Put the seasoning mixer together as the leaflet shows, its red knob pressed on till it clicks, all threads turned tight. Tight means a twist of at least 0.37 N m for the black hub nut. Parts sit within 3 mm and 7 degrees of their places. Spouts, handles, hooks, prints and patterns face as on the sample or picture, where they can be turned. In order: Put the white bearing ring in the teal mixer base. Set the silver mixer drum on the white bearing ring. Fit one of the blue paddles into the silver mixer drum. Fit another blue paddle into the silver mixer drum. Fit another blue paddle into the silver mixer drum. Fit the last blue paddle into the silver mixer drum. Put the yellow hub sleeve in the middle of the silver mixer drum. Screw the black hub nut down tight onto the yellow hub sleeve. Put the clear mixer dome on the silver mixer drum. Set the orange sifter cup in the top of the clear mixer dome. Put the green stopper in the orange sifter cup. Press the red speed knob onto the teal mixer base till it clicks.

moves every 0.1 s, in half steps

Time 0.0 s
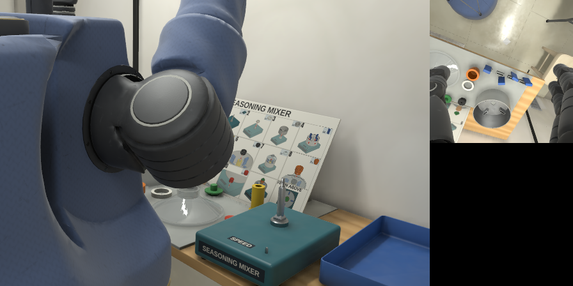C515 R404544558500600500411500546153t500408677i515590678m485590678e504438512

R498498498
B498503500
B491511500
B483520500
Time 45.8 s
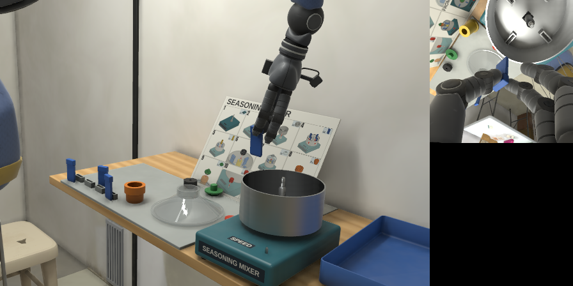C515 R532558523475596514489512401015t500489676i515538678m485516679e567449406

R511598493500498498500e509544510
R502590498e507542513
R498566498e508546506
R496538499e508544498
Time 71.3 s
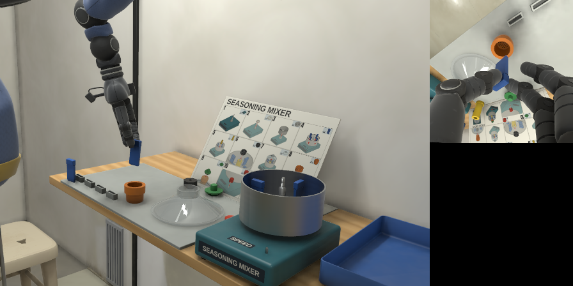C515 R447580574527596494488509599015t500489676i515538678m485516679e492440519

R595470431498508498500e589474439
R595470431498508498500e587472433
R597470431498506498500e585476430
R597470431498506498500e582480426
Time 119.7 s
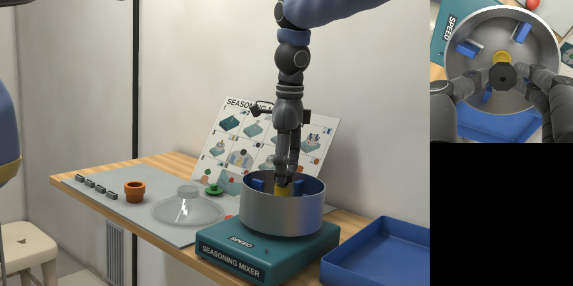C515 R542580511501600501538499592034t500472676i515528678m485528677e569467410

R496500501500582498500e499482506
R496500501500564498500
R496498501500536500500
hold
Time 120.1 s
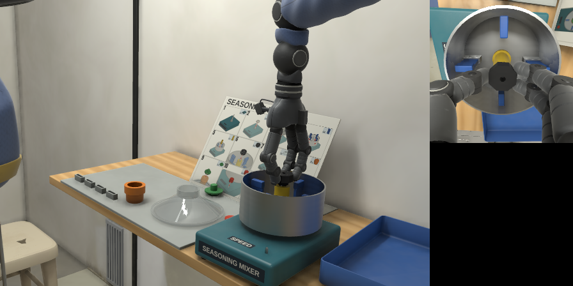C515 R542580511502600500570499571034t500472676i515527678m485528677e569465412

hold
R498496498
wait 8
R498498498t500508498i500494499m500494499
R496500499t500501500i500499500m500499500e498490502
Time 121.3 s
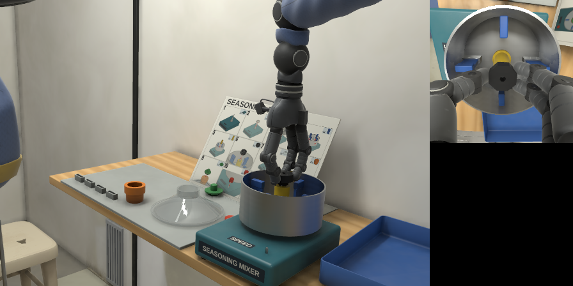C515 R542580511502600500570499571034t500472677i515528678m485529678e569465412

Rt500499500i500501500m500501500e498484502
Rt500497500i500502500m500502500
Rt500496500i500503500m500503500e500494500
R498500498500494500500t500493500i500506500m500506500
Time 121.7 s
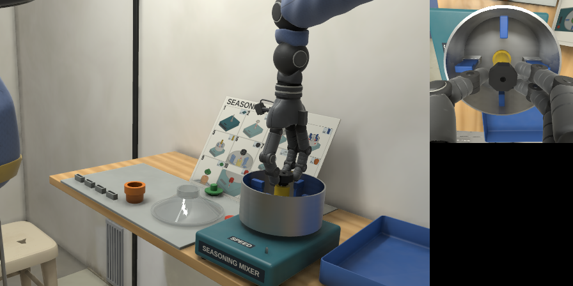C515 R542580511502600500570499572040t500468677i515530678m485531678e569462412

R498498498500472500500i500507500m500507500
R498496498500446500500i500504500m500504500
R498496498502424500500m500501500e500496492
R500496498502412500500m500499500
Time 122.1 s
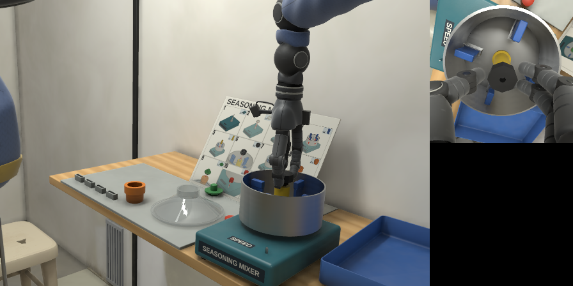C515 R542580511501600502531498595050t500463677i515535678m485536678e569461411

R500496498500408500500e499492496
R500496498500408500500m500499500
R500496500500408500500
R498496500500406500500e498494502
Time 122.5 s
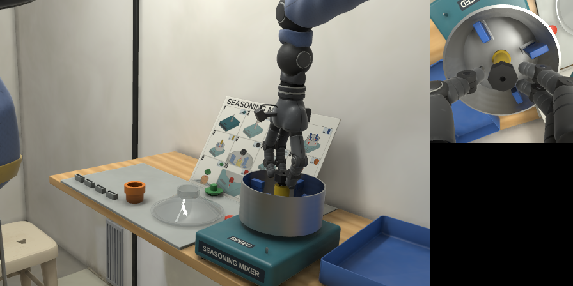C515 R543580511500600502463498593050t500463677i515535678m485536678e569460411

R498498500500406500500
R498496500502408500500
R498496498500410500500
R498496498500410500500
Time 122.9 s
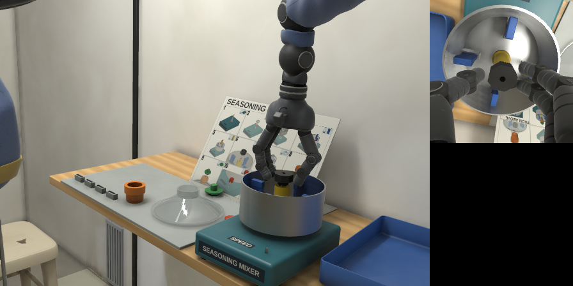C515 R543580511498600502412498547050t500463677i515535678m485536678e568458411

R498498502500408500500
R498498502500406500500e498494511
R498496500502404500500
R496496501502404500500e497488507
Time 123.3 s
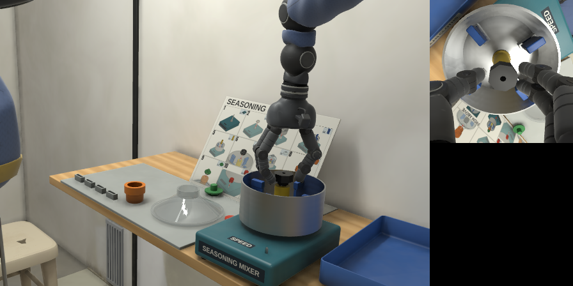C515 R543580511497600501403498478050t500463677i515535678m485536678e568457412

R496498501500406498500
R497496503500404498500
R496496501500404500500e496486511
R496496499500404500500
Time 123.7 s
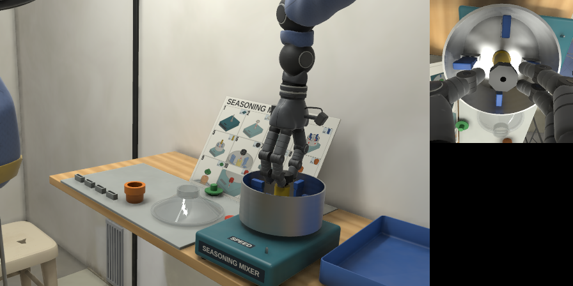C515 R543580512498600499442498419050t500463677i515535678m485536678e567453415

R496496499500404500500
R496498499500406500500e496488511
R496496501500404500500
R494496501500406500500
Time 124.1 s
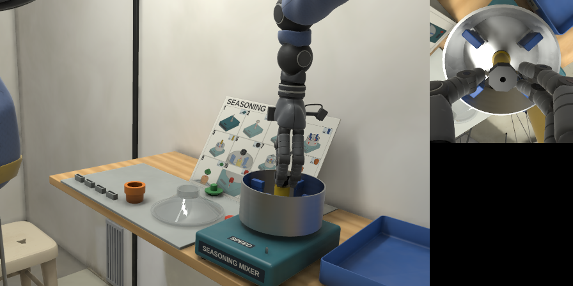C515 R543580512499600498511498401050t500463677i515535678m485536678e566450418

R494498499500406500500e496490511
R495496497500406500500
R495494497500406500500e495484507
R495496497500406500500
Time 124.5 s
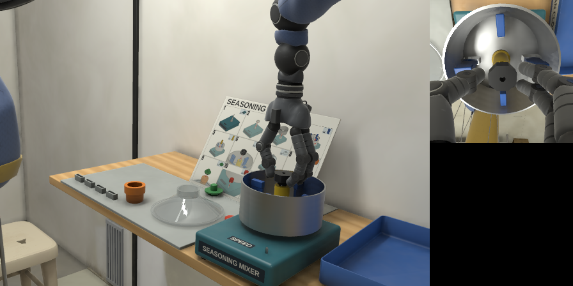C515 R542580512501600497567498426050t500463677i515535678m485536678e565446419

R496498499500404500500e497490505
R495498497500406500500
R495496497500418502500e507522486
R498496498500436502500e511536483
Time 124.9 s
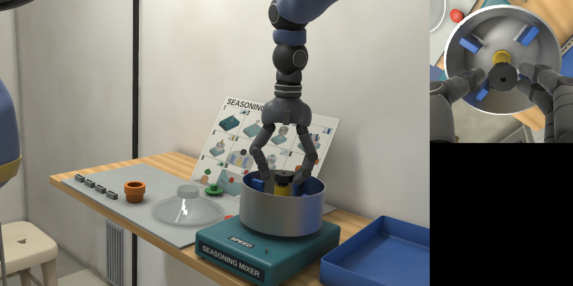C515 R542580511501600498600498491050t500463677i515535678m485536678e565446419

R499498496500464500500
hold
hold
hold
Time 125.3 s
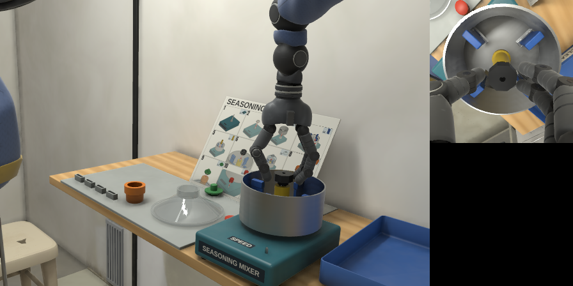C515 R542580511502600499600498501050t500463677i515535678m485536678e566448418

hold
hold
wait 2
Rt500501500i500499500
Rt500505500i500495500m500495500
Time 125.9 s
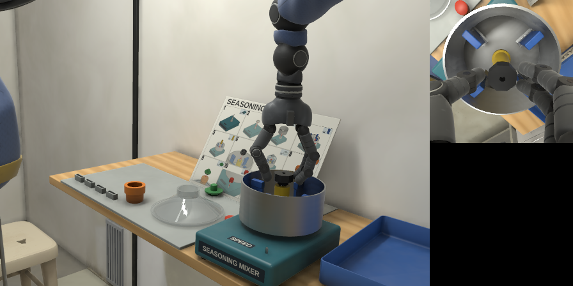C515 R542580511502600499600498501050t500463677i515535678m485536678e566448418

hold
Rt500505500i500495500
Rt500505500i500495500m500495500
Rt500505500i500495500
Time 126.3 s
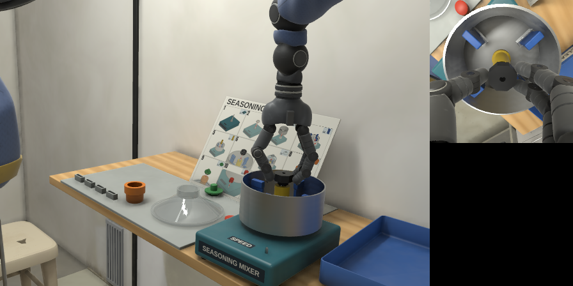C515 R542580511502600499600498501038t500470677i515530678m485530678e566448418

R498496498500506500500t500502500i500499500m500496500
R498496498500530500500t500503499i500498499m500499500
R498498498500554500500t500508498i500495499m500496499
R498498500500576500500t500512496i500491498m500493498
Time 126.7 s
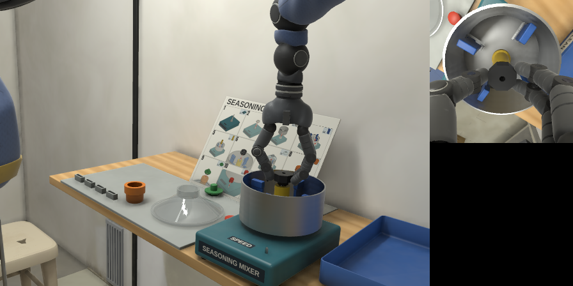C515 R542580511501600498596499473036t500471677i515529678m485528678e566450417

R498496500500590498500t500513496m500492498e504516499
R498496500500598498500t500513496i500490498m500492498
R498496500500598500500i500490497e503518497
R500496500500596500500
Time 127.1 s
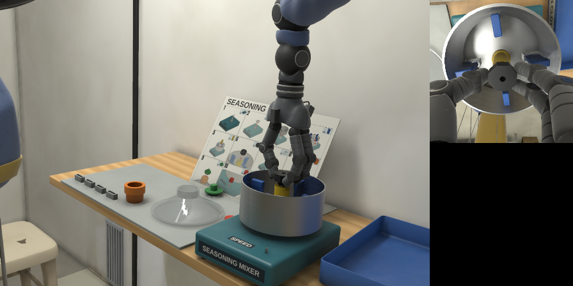C515 R542580512500600498553498415034t500471677i515528678m485528678e567453417

R500496500500596500500e504514491
R500496498500598498500
R500496498500598498500
R500496498500596500500e504516489
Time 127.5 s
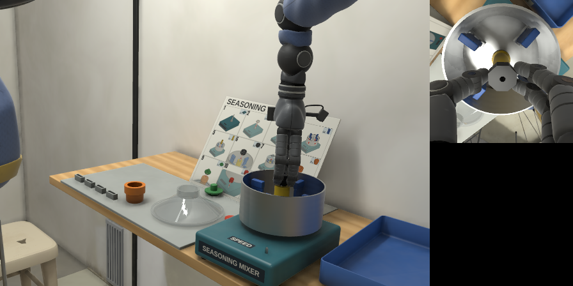C515 R543580512498600498482498402034t500472677i515528678m485528678e568456415

R500496498500598500500
R500496498500598498500
R500496498500596498500e504512489
R499496496500596500500
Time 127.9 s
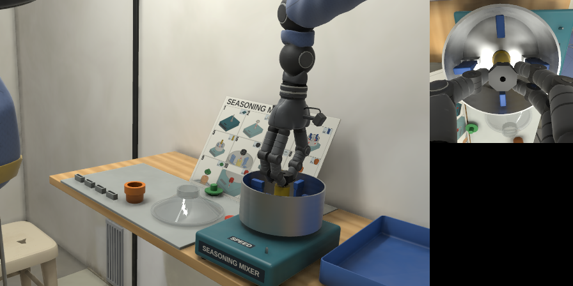C515 R543580511498600500420498439034t500472677i515528678m485528678e568459413

R499496496500596500500
R497496497500596500500e502512491
R497496497500594498500
R497496497500594498500
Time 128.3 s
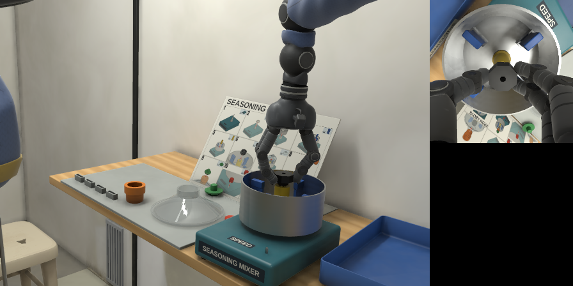C515 R543580511498600501400498507034t500472677i515528678m485528678e569461411

R497496497500594500500e502514491
R497496497500592500500
R495496497500594500500e501510496
R495496497500592500500
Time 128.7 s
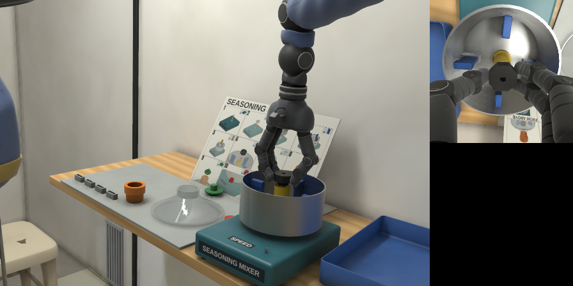C515 R543580511499600502429498570034t500472677i515529678m485528678e569464409

R495496497500592500500
R495496497500594500500e499508504
R494496499500596500500
R494496499500594500500
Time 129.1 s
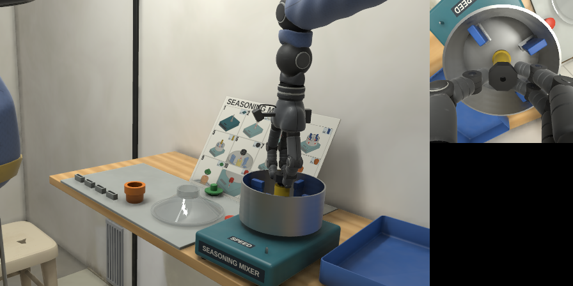C515 R543580510501600502492498600034t500472677i515529678m485528678e569465409

R494496499500592500500e499508506
R496496499498594500500
R496496499498592500500e500506508
R496496501500584498500e498486511
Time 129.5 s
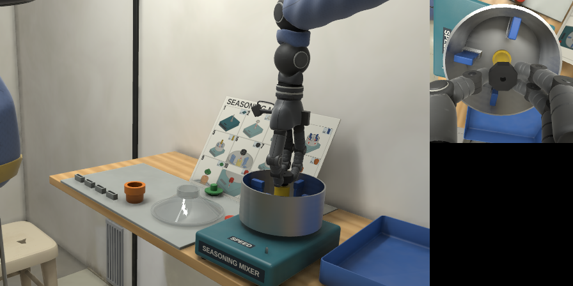C515 R542580511502600501557499582034t500472677i515529678m485528678e569466410

R496496501500572498500e497480513
R496496499500548500500
hold
hold
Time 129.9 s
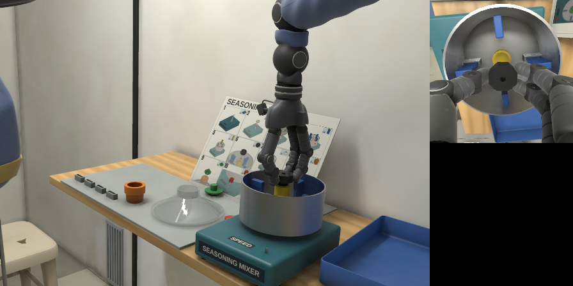C515 R542580511502600500578498563034t500472677i515529678m485528678e569464412

Rt500510497i500491498
Rt500504499i500496499m500497499
Rt500499500i500501500m500501500
Rt500498500i500502500m500502500
Rt500497500i500503500m500503500
R498496498500494500500t500496500i500504500m500504500
R498496498500472500500t500494500i500506500m500506500
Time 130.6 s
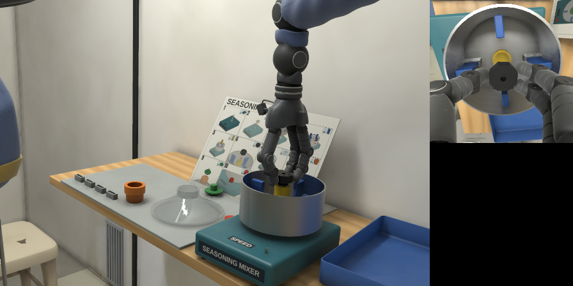C515 R542580511502600500576498565041t500468677i515532678m485531678e569464412

R498496498500446500500e500498498
R498498498500426500500i500501500m500502500
R498498498500412500500e501496494
R500498498500406500500
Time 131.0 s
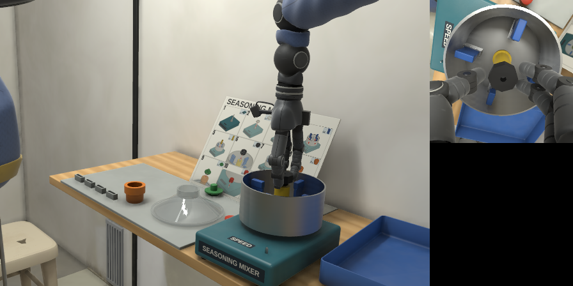C515 R542580510501600501534499594049t500464677i515536678m485535678e569463411

R500496500500408500500e501494494
R500496498500408500500
R498496498500408500500e501492494
R498496500500408500500
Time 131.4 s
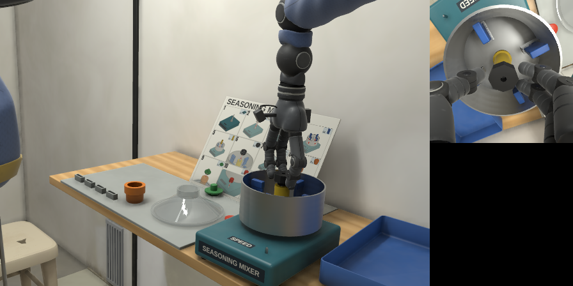C515 R543580510500600502465498594049t500464677i515535678m485535678e569461410

R498496500500408500500e498492502
R498498498500406500500
R498496500502406500500e498492500
R500496502502404500500
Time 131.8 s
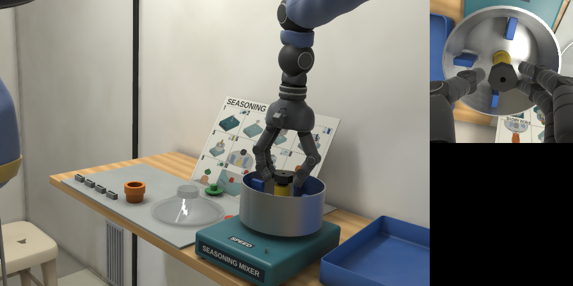C515 R543580511499600502412498548049t500464677i515535678m485535678e568459411

R498496500500406500500
R498496500500404500500e498490509
R498496500500404500500
R497496503500404500500
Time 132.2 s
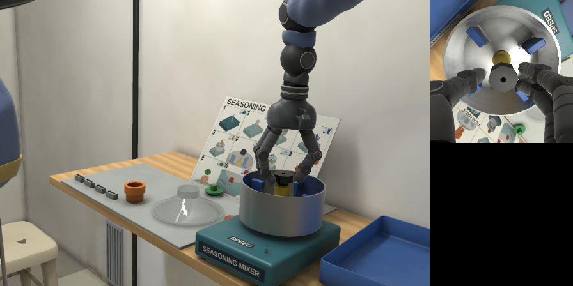C515 R543580511498600501403498477049t500464677i515535678m485535678e568456412

R494498501500406500500e496490517
R496498501500406500500
R496496501500406500500
R496496499502404500500e496484509
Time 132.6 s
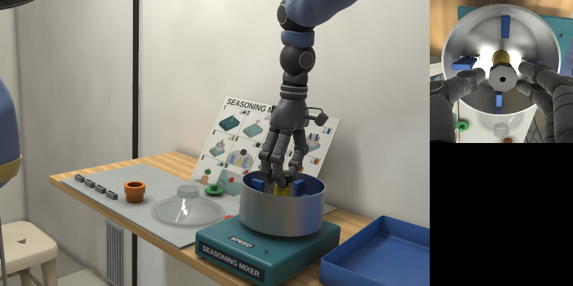C515 R543580511498600499441498419049t500464677i515535678m485535678e567454415

R496496499502404500500
R496496499500406500500
R496496501500404500500
R496496501500404500500e495484513
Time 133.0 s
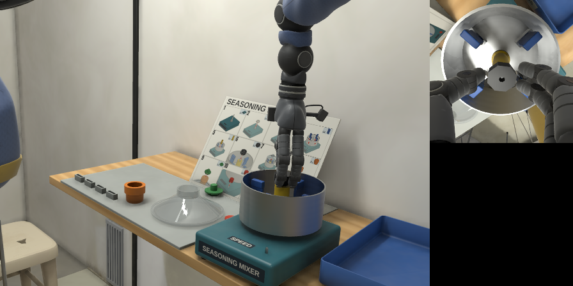C515 R543580512499600498510498401049t500464677i515535678m485535678e566450417

R494498499500404500500
R493496497500404500500
R495496497502404500500e495484505
R497496497502406500500
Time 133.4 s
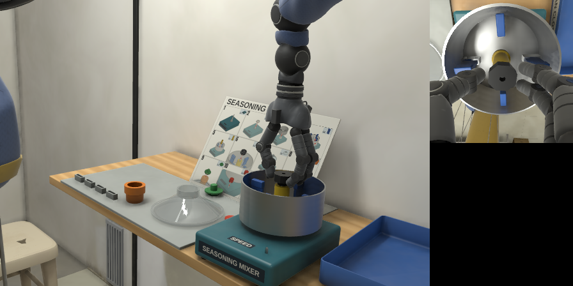C515 R542580511500600498574498432049t500464677i515535678m485535678e565446419

R495496497500408500500
R496498499500422500500e508534492
R496498499500438500500e514554482
R497498497500468500500
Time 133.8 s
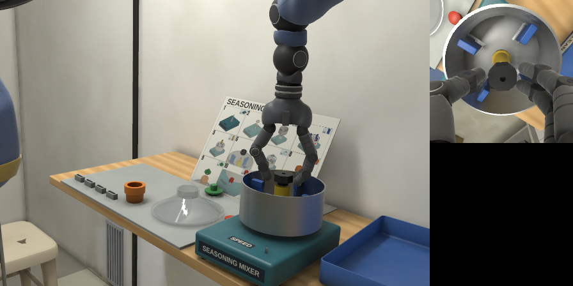C515 R542580511501600498599498485049t500464677i515535678m485535678e566450417

R498496498
hold
R496496499500500500500
hold
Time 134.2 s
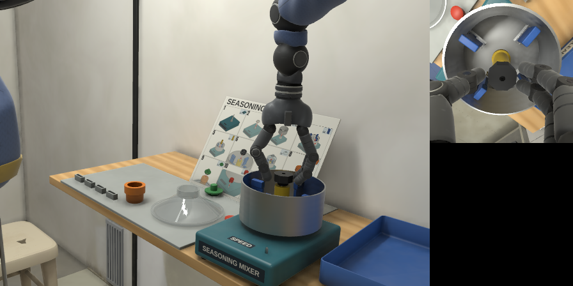C515 R542580511502600499599498490049t500464677i515535678m485535678e566450417

hold
Rt500505500i500495500m500495500
hold
Rt500505500i500495500m500495500
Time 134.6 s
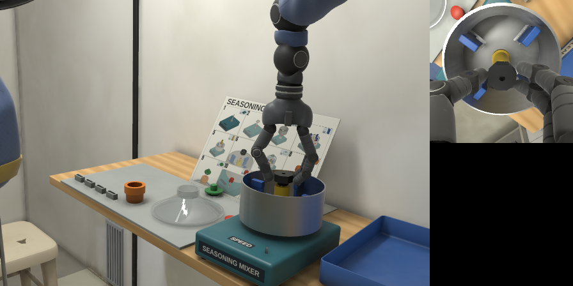C515 R542580511501600499599498490041t500468677i515531678m485531678e566450417

Rt500505500i500495500m500495500
R496496501500502500500t500505500i500495500m500495500
R496496501500506500500t500501500i500499500m500495500
R496498501500526500500t500502499i500498499m500499500
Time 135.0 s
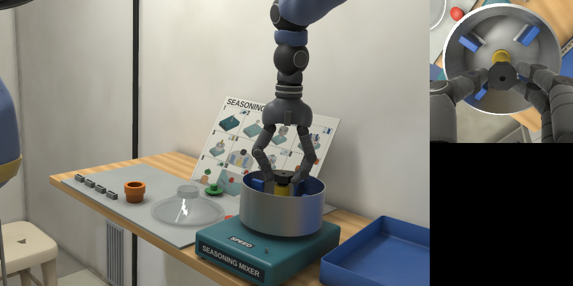C515 R542580511501600499599499485037t500470677i515530679m485528678e566450417

R498498500500552500500t500506498i500495498m500497499
R498498500500576498500t500511497i500491498m500493498
R498498500500594498500t500513496i500490497m500491497
R498496500500598500500e503516495
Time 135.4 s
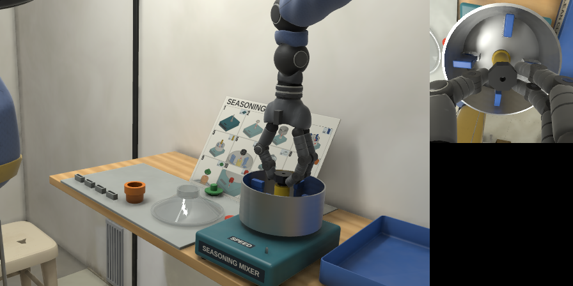C515 R542580511500600498573498432034t500472677i515529678m485527678e567454417

R500496500500598500500i500490497
R500496500500598500500
R500496500500598498500e505516493
R500496498500600498500
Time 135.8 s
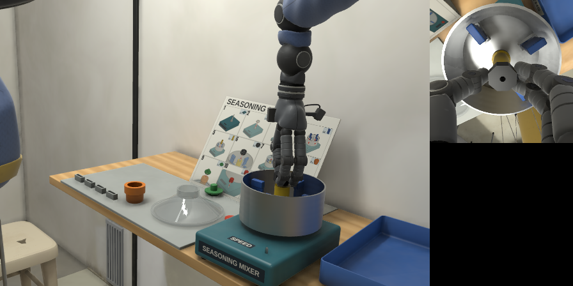C515 R543580512499600498516498401034t500472677i515529678m485527678e568457416

R500496498500598500500e502512491
R500496498500596500500
R500496498500598498500
R499496496500596498500e504514489
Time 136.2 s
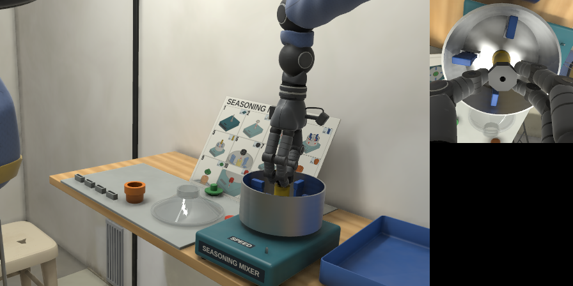C515 R543581512498600499438498421034t500472676i515529678m485527678e568460413

R499496496500594500500
R499496496500594500500
R499496496500594500500e502510489
R497496497500594500500
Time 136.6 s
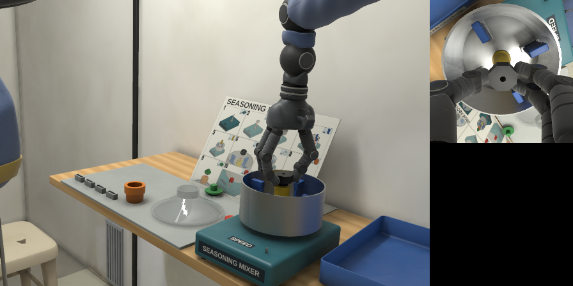C515 R543581511498600501404498472034t500472676i515529678m485527678e569462411

R497496497500594500500
R497496497500594500500e502512491
R495496497500594500500
R495496497498596500500
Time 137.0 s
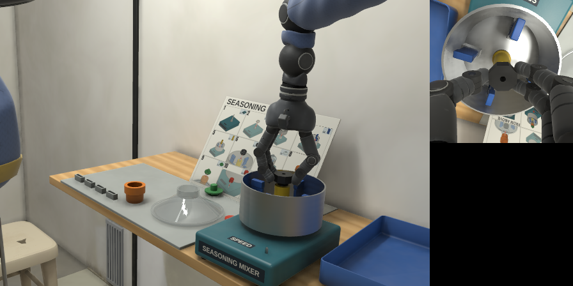C515 R543581511499600502414498551034t500472676i515529678m485528678e569464409

R495496497498592500500e502508498
R495496497500592500500
R495496497500596498500
R495496497500596500500e499508504
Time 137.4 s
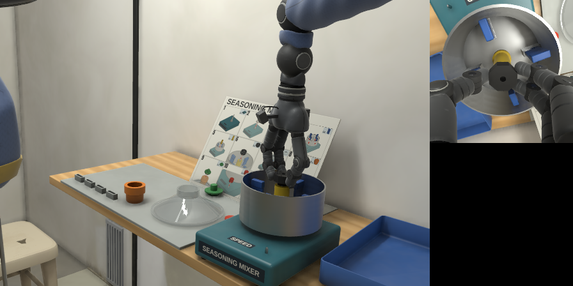C515 R543581511500600502459498591034t500472676i515529678m485528678e569466409

R494496499500594500500
R494496499500594500500
R494496499500596500500e499508506
R494496499500594500500
